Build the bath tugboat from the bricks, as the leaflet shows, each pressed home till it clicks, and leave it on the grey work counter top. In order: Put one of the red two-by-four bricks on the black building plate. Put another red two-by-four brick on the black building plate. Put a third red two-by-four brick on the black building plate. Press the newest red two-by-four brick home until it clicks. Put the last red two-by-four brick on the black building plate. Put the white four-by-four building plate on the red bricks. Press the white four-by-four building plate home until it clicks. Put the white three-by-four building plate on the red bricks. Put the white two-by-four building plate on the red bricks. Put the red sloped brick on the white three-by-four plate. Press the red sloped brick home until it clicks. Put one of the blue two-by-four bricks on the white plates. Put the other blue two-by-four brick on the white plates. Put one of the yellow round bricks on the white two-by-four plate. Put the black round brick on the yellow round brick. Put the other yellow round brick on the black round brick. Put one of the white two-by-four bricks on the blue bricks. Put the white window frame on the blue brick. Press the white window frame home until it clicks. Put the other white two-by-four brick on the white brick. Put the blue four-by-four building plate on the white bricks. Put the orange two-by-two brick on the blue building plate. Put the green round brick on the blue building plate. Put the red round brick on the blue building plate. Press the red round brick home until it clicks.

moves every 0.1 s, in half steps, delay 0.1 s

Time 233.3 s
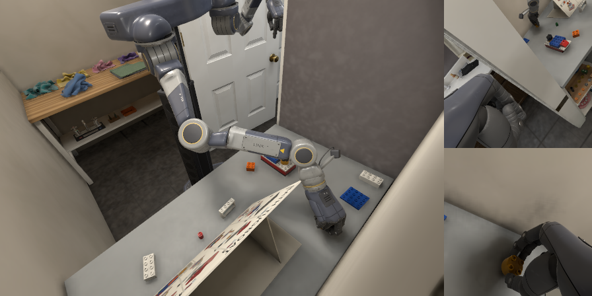C542 R556652330499600500547500412023t515526624i524564625m506564625r491540558l479540552e466597374 L551575514500600500468500595000t521456580i517452625m506457575r490459566l477462559e519577589

R480436564500492500500i497483494m499484493l500501499e465502488
R475446585500492500500t504534486i497482493m499483492r499501499l500501499e465512494
R473456596502492499500t504538484i497481492m499482491e473516502
R472468603503494501500r499501499e479518506
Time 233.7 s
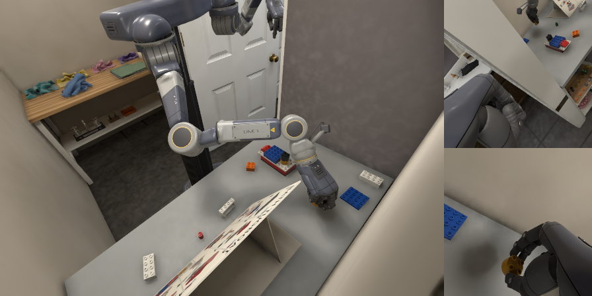C542 R552641345500600499551499414023t515526624i523564625m506564625r490541557l478541551e460598372 L550575514501600500468500595000t521456580i517452625m506457575r490459566l477462559e519577589

R472474603501494502500r500502499
R471480606501492502500
R471482606503492501500
R469488607503492501500e501516514
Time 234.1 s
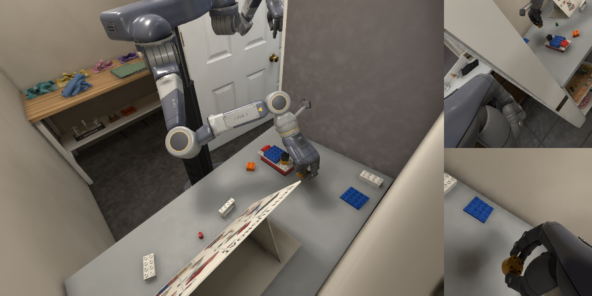C542 R546635371500600500556500417023t515526624i523564625m506564625r490543556l478542551e456604375 L551575514500600500468500595000t521456580i517452625m506457575r490459566l477462559e520577589

R471494606501492502500e506514515
R476502593501492502500e507516517
R482508574502492499500e504516516
R488508541
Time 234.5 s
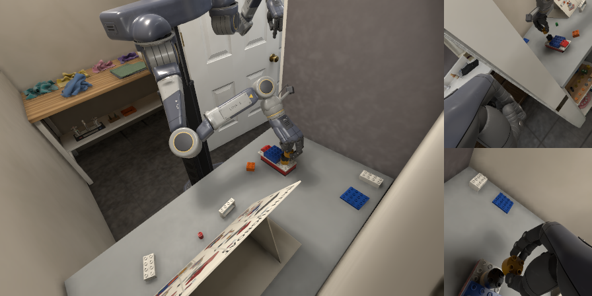C542 R541634389500600500561500421023t515526624i523564625m506564625r490543556l478542551e457606378 L551575514500600500468500595000t521456580i517452625m506457575r490459566l477462559e520577589

hold
R496500501501498502500
hold
hold
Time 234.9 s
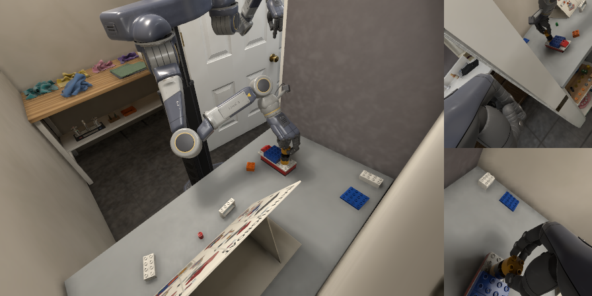C542 R540635392499600500562500422023t515526624i523564625m506564625r490543556l478542551e457607379 L551575514500600500468500595000t521456580i517452625m506457575r490459566l477462559e520577589

R497508497502504499500
R497516497503508501500
R497516499
R497512499500502500500
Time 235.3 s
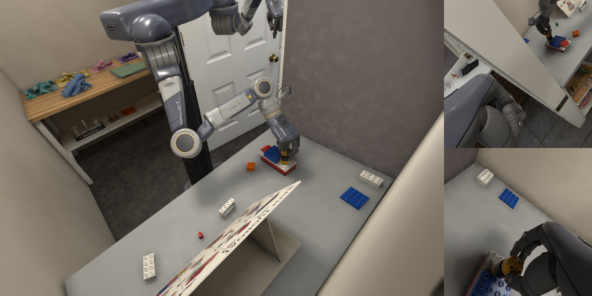C542 R540637392499600501559502420023t515526624i523564625m506564625r490543556l478542551e457608380 L551575514501600500468500595000t521456580i517452625m506457575r490459566l477462559e520577589

R497506499
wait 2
R497498499
R497496499499500498500
hold
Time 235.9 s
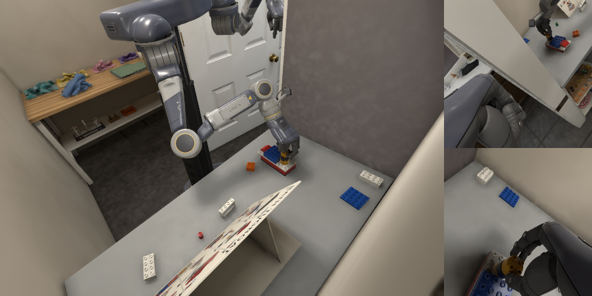C542 R540639392499600501559502419023t515526624i523564625m506564625r490543556l478542551e456609380 L551575514500600500468500595000t521456580i517452625m506457575r490459566l477462559e520577589

R498500501499502498500
R498504501
R498510501
R497516499
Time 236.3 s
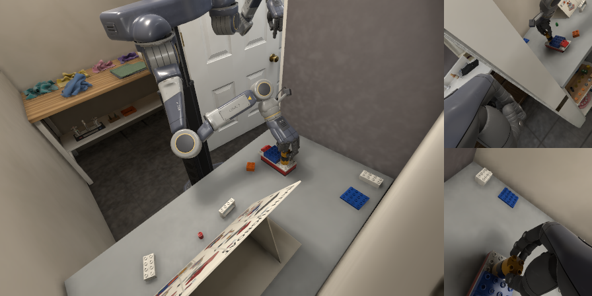C542 R540639392500600501558500419023t515526624i523564625m506564625r490543556l478542551e456609381 L551575514500600500468500595000t521456580i517452625m506457575r490459566l477462559e520577589

R497520499
R498524501
R498528501
hold
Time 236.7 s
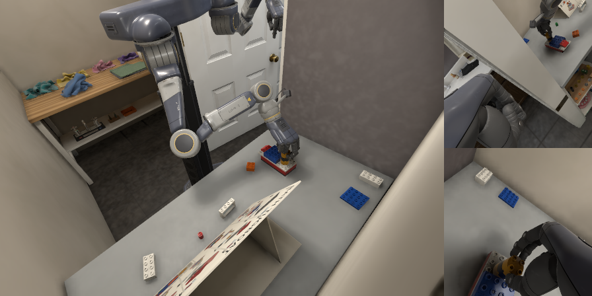C542 R540640392501600500558499419023t514525624i523563624m506563624r490543556l478542551e455610381 L550575514501600500468501595000t521456580i517452625m506457575r490459566l477462559e520577589

hold
hold
R496512501
R496502501t503530490i498487496m500487495
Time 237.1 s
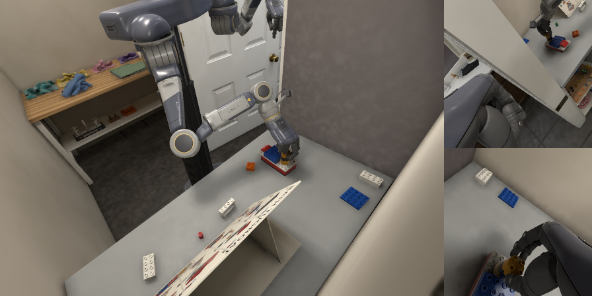C542 R540640392501600500558499419023t515525624i523563624m506563624r490543556l478542551e455610381 L550575514501600500468501595000t521456580i517452625m506457575r490459566l477462559e520577589

R498500501t501510498i499495499m500495499
Rt500499500i500501500m500501500
Rt500498500i500502500m500502500
R496502501t500497500i500503500m500503500
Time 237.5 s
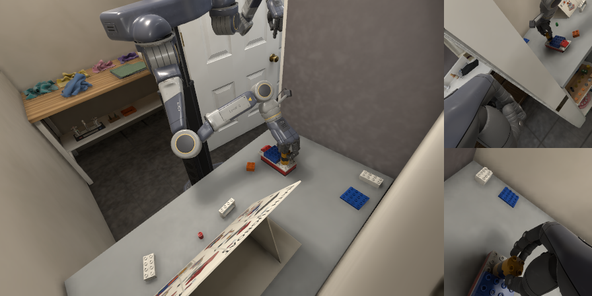C542 R541640392500600501558500419027t515523624i523565625m506565624r490543556l478542551e456610381 L551575514500600500468500595000t521456580i517452625m506457575r490459566l477462559e520577589

Rt500496500i500503500m500504500
Rt500495500i500508500m500508500r500498504l500500503
Rt500498500i501506501m500506501r500499504l500499503
Rr500498507l501498506
